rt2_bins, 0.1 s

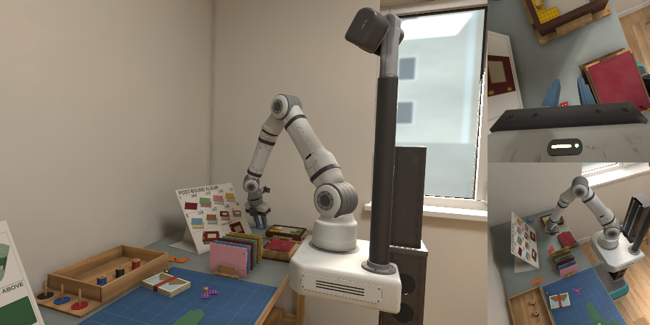R 415 -294 905, -12 -38 -92, -95 30 0, 31. Camera -40 1089 1277, 37 -93 -6, -93 -37 3

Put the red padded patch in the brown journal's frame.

0 138 143 127 131 128 139 183
